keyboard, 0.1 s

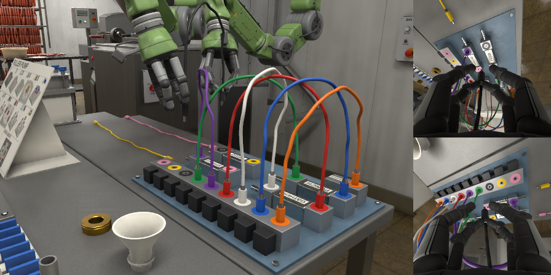R -64 141 738, 33 94 -7, -29 17 94, 23, tips 18 -19 146, 18 20 146, -18 16 146, -18 -3 146. L 38 143 936, 4 91 -41, 95 9 29, 23, tips 18 20 147, 18 -19 146, -18 -11 147, -18 8 146. Base. Camera 355, 0 29 96, 100 0 0

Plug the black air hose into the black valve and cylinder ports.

R> f21 i2 L> a1 f20 w2 i1 l1 x1
